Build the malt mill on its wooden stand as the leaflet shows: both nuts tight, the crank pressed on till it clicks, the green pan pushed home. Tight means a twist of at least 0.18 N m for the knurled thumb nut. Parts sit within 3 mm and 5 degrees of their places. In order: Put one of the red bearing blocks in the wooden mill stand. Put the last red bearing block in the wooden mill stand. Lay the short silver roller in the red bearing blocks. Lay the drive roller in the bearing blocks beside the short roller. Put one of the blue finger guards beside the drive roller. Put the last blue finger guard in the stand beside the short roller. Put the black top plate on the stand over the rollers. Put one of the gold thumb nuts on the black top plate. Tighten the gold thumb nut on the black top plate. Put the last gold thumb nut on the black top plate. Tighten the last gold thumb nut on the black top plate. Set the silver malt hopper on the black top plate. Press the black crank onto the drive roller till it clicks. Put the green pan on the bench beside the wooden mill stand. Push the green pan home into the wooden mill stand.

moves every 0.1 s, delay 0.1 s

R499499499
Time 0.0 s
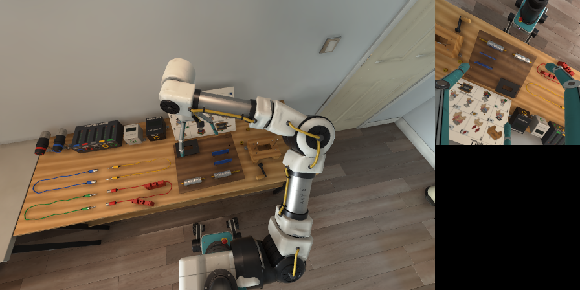C562 R477650344500600500401500488175t500404700i583548700m417548700e560594309

B497504504
B489513513
B479526524
B471536533
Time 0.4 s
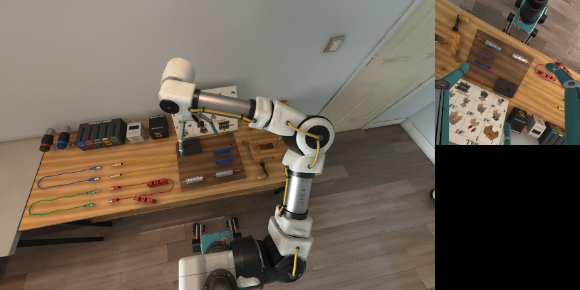C562 R475650344499600499401499488175t500404700i583548700m417548700e555594308

B467542539
B467541540
B470535535
R506499500 B477525526
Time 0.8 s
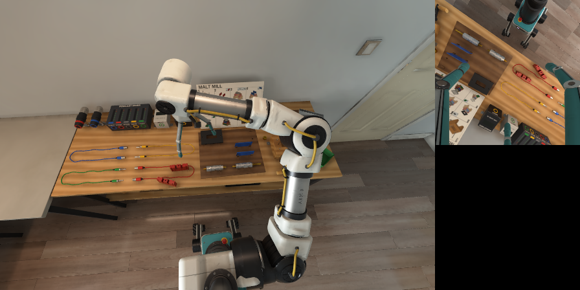C562 R476650344501600500401501488175t500404700i583548700m417548700e561594310

B488513515
hold
hold
hold
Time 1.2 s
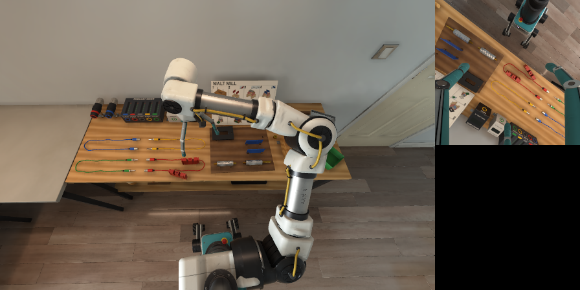C562 R480650345500600500401500488175t500404700i583548700m417548700e565594310

hold
hold
hold
hold
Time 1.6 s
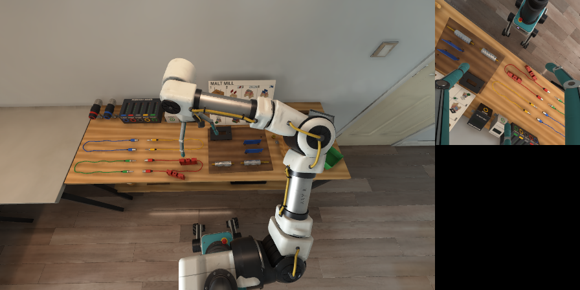C562 R477650344500600500401500488175t500404700i583548700m417548700e560594309

hold
hold
hold
hold
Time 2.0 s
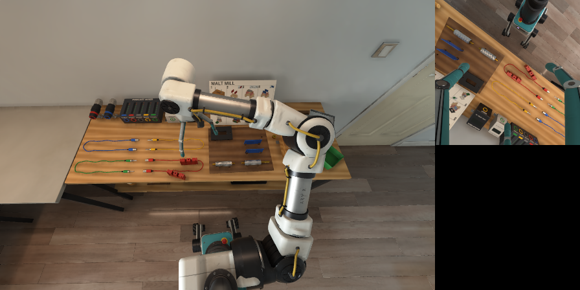C562 R477650344500600500401500488175t500404700i583548700m417548700e561594310

hold
R494502497500497500500t500503500i498499500m502499500
R490506494500493500500t500508500i493496500m507496500
R485514492500490500500t500512500i490494500m510494500
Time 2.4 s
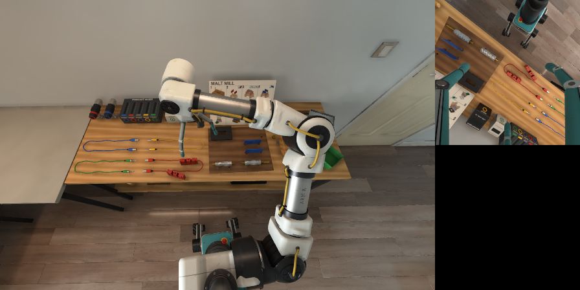C562 R476651344500600500401500485173t500408700i580546700m420546700e560594310

R483520492500488500500t500511500i490494500m510494500
R483524492500487500500t500511500i490495500m509495500
R483526492500486500500t500511500i490495500m510495500e492511509
R483526492500486500500t500511500i491495500m509495500
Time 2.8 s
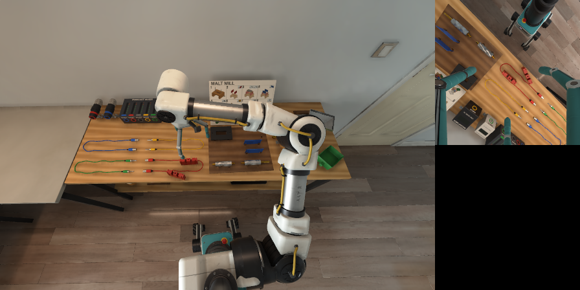C562 R470658341500600499405500470142t500423700i567539700m433539700e557598313

R484526492501486500500t500511500i491494500m509495500
R484526492501487500500t500511500i491494500m509494500
R484527492500487500500t500511500i490494500m509494500
R484527492500487500500t500511500i490495500m510494500
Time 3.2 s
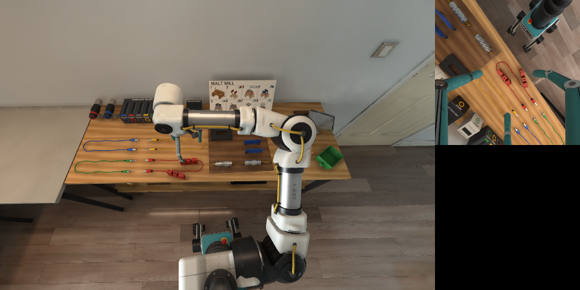C562 R465668339500600500411500455114t500437700i555532700m444532700e554602316

R484527492500486500500t500511500i490494500m510495500
R484526492500486500500t500511500i490494500m510495500e490513508
R484526492500487500500t500512500i490494500m510494500
R484526492500487500500t500512500i490494500m510494500
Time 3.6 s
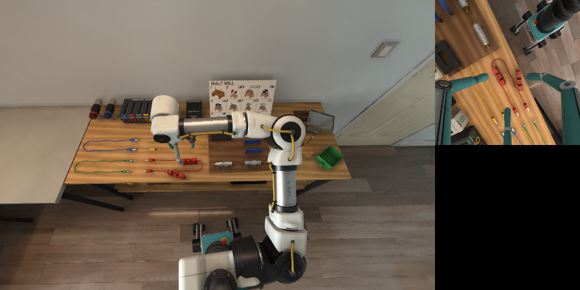C562 R460677337500600500419500441086t500452700i543525700m457525700e550606319

R484527492500487500500t500512500i490494500m510494500
R484527492500486500500t500512500i489494500m510494500
R484527492501486500500t500512500i489494500m511494500
R485527492501487500500t500506500i489494500m511494500e489514506
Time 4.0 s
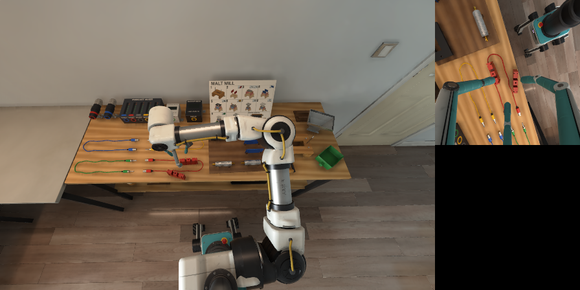C562 R455687335501600500430500429056t500467700i530517700m469518700e545612322

R485527492500487501500t500506500i495497500m505497500e488514506
R485527493500487501500i496498500m505497500
R485527493500486500500t500512497i489493496m512493496
R485527492500486500500t500501500i499499500m502499500
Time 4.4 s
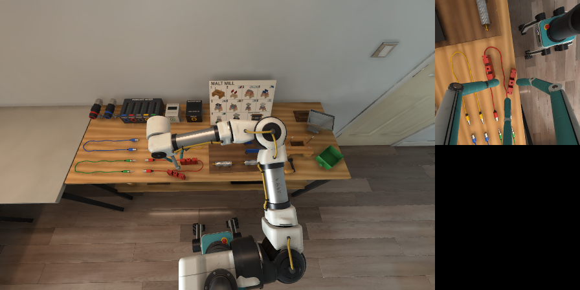C562 R450697333500600500442500419037t500475699i522512699m478513699e541617324

R484527492500487500500
R485527493500487500500
R485527493500487500500e485517505
R486527493501487500500e486516503
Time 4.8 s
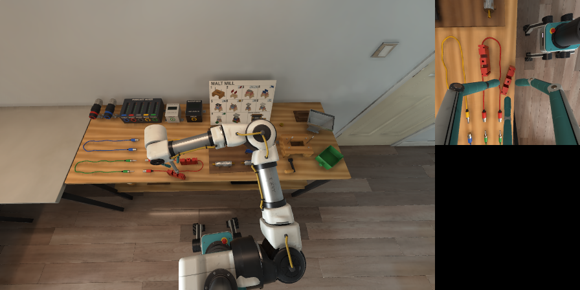C562 R445706331500600500456500410039t500474700i523513700m477513700e536623326

R487528493501487500500e486517503
R489528494500489501500e491518504
R493526496500492501500
R496519497
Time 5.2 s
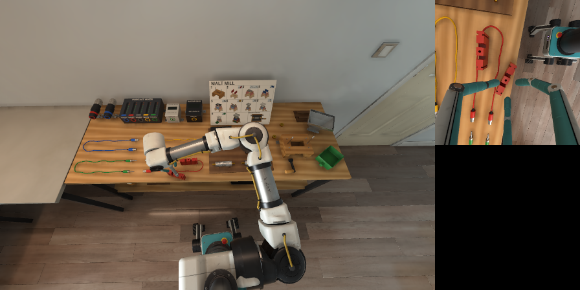C562 R442716329500600500468500405040t500474700i523513700m477513700e532628327

R498510498500498500500
hold
hold
hold
hold
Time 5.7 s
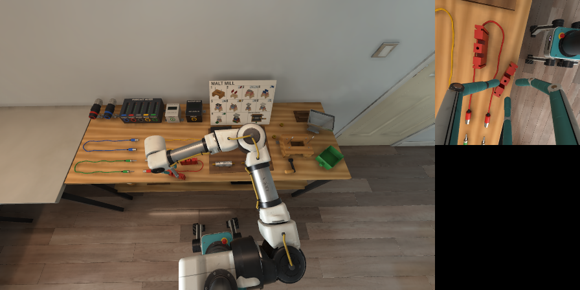C562 R441718329500600500470500405040t500474700i523513700m477513700e532630327

hold
R498498499
hold
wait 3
R500509499
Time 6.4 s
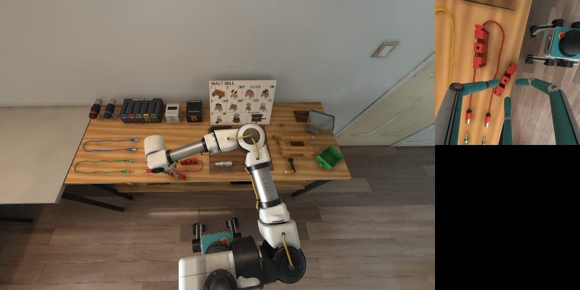C562 R441718329500600500470500405040t500474700i523513700m477513700e532630327

R499519499
R499527500
R499528500
R499526500e497512502
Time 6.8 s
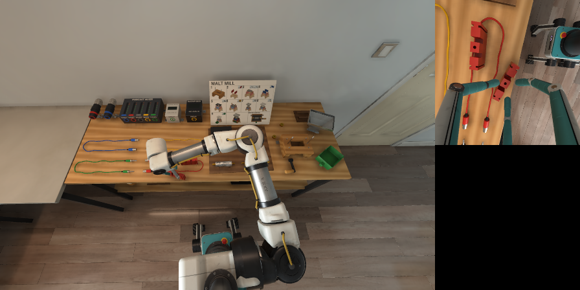C562 R441726329500600500470500405040t500474700i523513700m477513700e531634328

R500523499
R499515499501499500500
hold
hold
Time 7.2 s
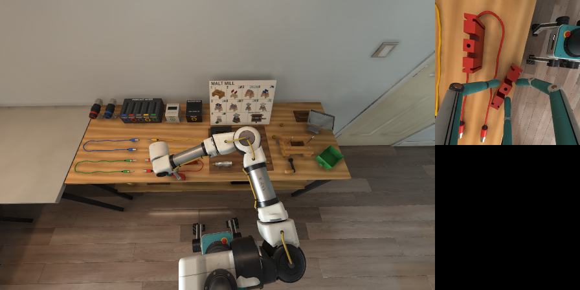C562 R441732329500600500470500404040t500474700i523513700m477513700e530637328

R499500498500500500500t500503500i497499500m503498500
Rt500506500i495497500m505497500
R499499499
Rt500506500i495497500m505497500
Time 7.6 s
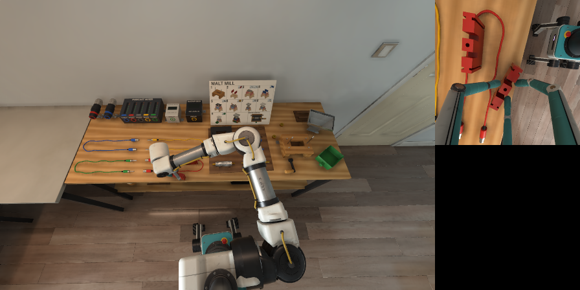C562 R441732329500600500470500404030t500479700i519511700m481511700e530637328

Rt500506500i495497500m505497500
R500499499t500501500i495497500m505497500
Ri495497500m505497500
Rt500506498i496497498m505497498
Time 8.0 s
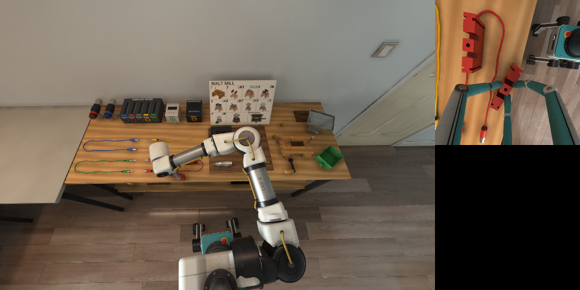C562 R441732329500600500470500404023t500480700i515508700m485509701e530637328

Rt500512496i491495496m510494496
Rt500517495i485492494m515491494
R499498499i484491493m516490493
R499492499t500514496i485490494
R499486499i485489494m515489493
R499482499i486489494
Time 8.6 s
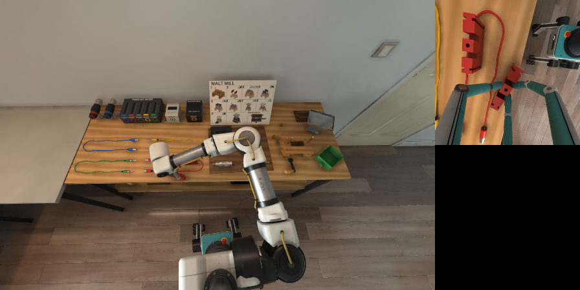C562 R441731329500600500470500404021t500483699i514509699m486510700e530636328

R500482498t500512497i487490495m513489495
R499486499t500514496i486489494m514488494
R499491499
Ri486490494
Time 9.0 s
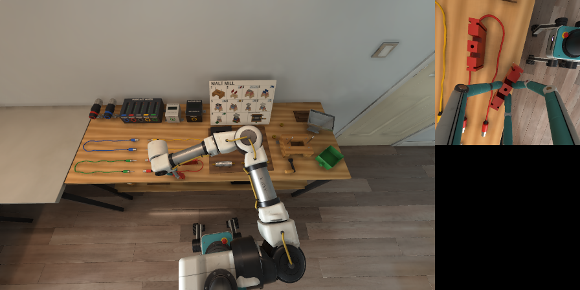C562 R441726329500600500470500404021t500482700i514508699m486509699e531634328

hold
hold
R506486501500502500500
R515474503500505500500
R532465507500508500500e534480501
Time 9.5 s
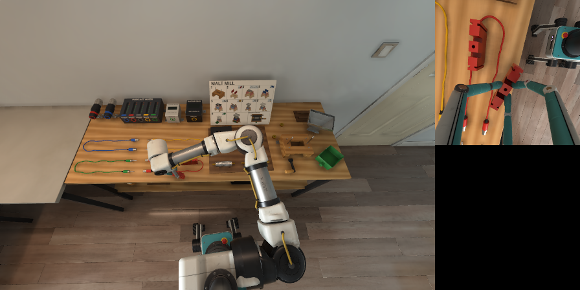C562 R442724329500600500469500405021t500482700i514508699m486509699e534632328

R546466509500510500500e547476500
R557469513500511500500m513488494e556479499
R563473514500511500500e562484498
R565477514500512499500e564489495
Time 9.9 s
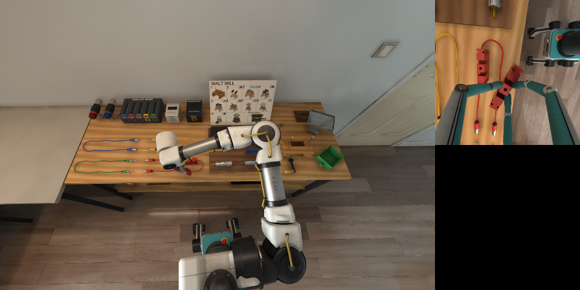C562 R458713333500600500458500409021t500482700i514508699m486508699e552624327

R566479515500512499500e563491492
R565481515500512499500e562491488
R565481515500511499500e561493485
R566483514500511499500e561496482
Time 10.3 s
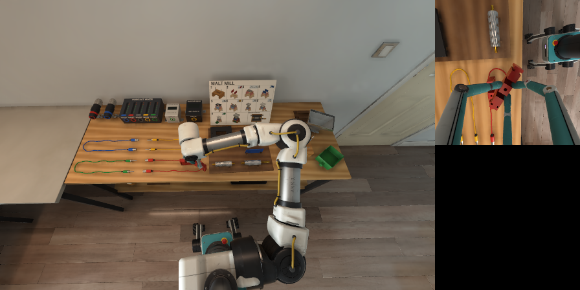C562 R480707338499600500446500416021t500482700i514508699m486508699e573621323

R566484515500512499500i487489495m514488494e560500480
R566485515500512499500e558503478
R566485514500512499500e556503475
R566486515500512499500e553504473
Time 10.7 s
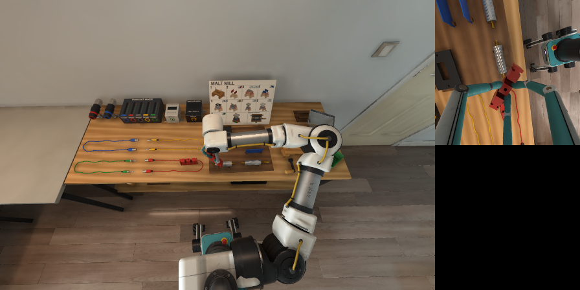C562 R503702344500600500435500424021t500482700i514508699m486508699e593621316

R566486515500512499500e550507472
R566487515500512499500e547509471
R567487515500512499500e544512471
R567487515500511499500e540512471
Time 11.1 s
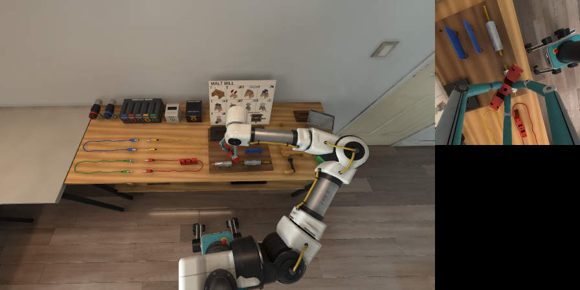C562 R526698349500600500425500434021t500482700i514508699m486508699e610624305

R567488515500511499500e537513471
R566488515500512499500e533513472
R566488515500512499500e530512472
R567489515500512498500e526513475
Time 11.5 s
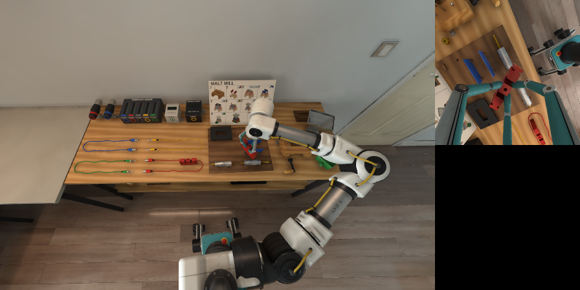C562 R549694355500600500416500445021t500482700i514508699m486508699e621628295

R567489515500512498500e523512476
R567489515501512499500e520511478
R566489515501512499500e518511479
R567490515501511499500e515510482
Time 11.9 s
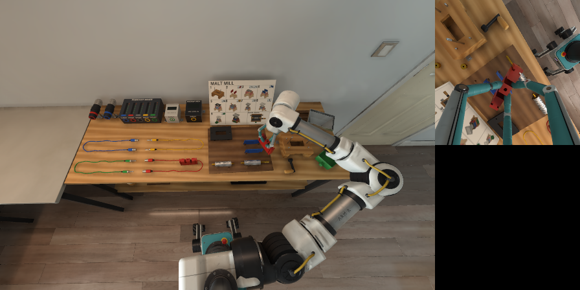C562 R573691360501600500409500458021t500482700i514508699m486508699e629632287

R567490515500511498500
R567490515500512498500
R567490515500512499500m513487494
R567491515501512499500
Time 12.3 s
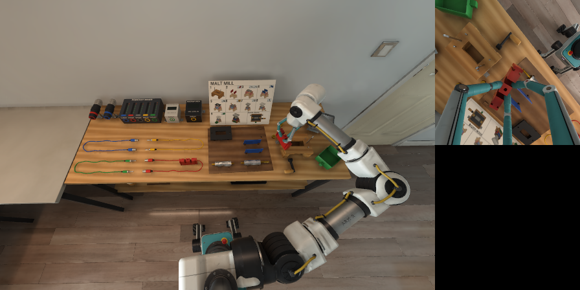C562 R596688366501600499404501471021t500482700i514508699m486508699e632635283

R567491515501512499500e502502497
R567492514501512498500e499498502
R567492514501512498500e497497504
R565493514501511498500e494498510
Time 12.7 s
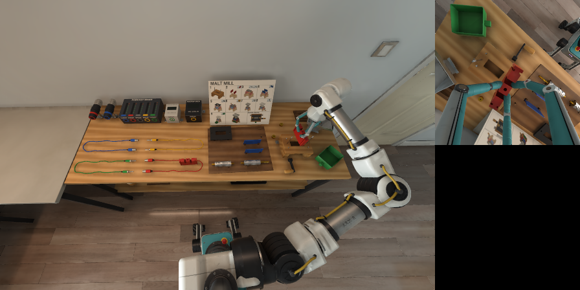C562 R619686372501600500401501485021t500482700i514508699m485507699e632635283

R561496513501510499500e492499513
R544506510500508499500t500515495i488489495m514488494e492501512
R526514505
R511513501
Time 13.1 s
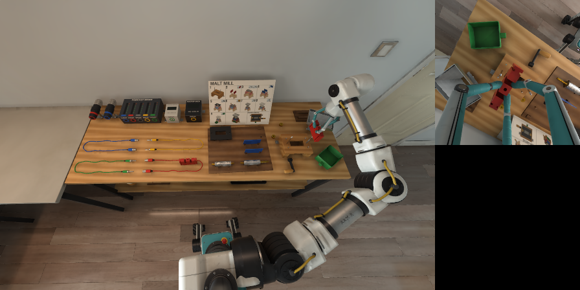C562 R639688376502600499400502497021t500482700i514508699m485507699e630635286

R503506499501501499500
hold
R498498498501500499500
hold
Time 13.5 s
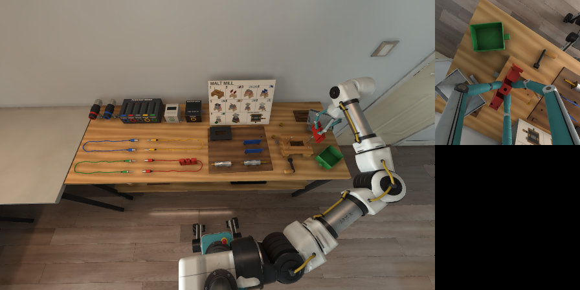C562 R640690376502600500400502497021t500482700i514508699m485507699e630636285

hold
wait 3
R498496498
hold
hold
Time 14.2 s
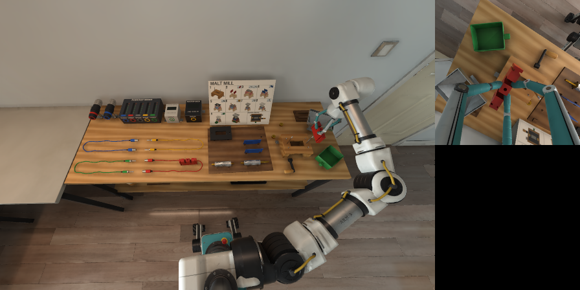C562 R640690376503600500400503497021t500482700i514508699m485507699e630636285

R498497498
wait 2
R498501500
R498505501
R499507501
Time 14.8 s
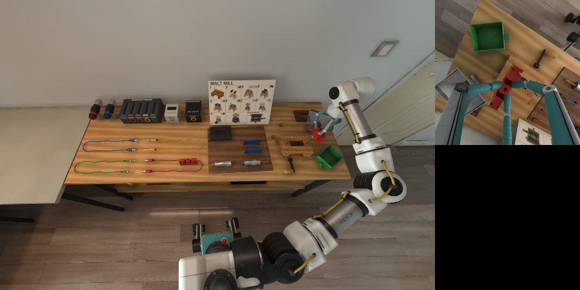C562 R640690376503600500400503497021t500482700i514508699m485507699e630636285

R499507500
R499505499
R498504498
R498504498
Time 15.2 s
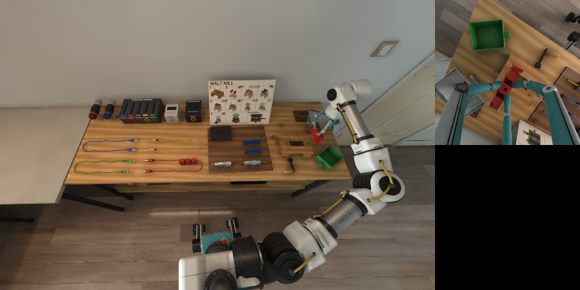C562 R640694377503600500400503497021t500482700i514508699m485507699e630637285

R499504498
R499503498i489488495m514489494
hold
hold
